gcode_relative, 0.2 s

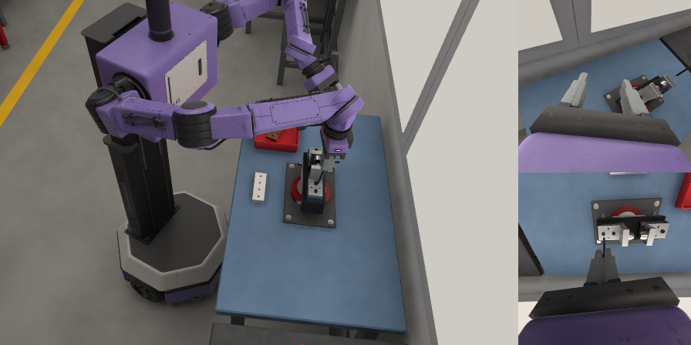R 592 -38 1096, -1 0 -100, -53 85 1, 4. L 533 204 1085, 80 -18 -58, -21 -98 0, 60. Base. Camera 761 -841 1980, -26 59 -76, 87 48 7

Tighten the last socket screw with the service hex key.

T1 G91 G1 X-1.9 Y2.1 Z0.0 A-0.1 B-0.4 C14.1 S0.4
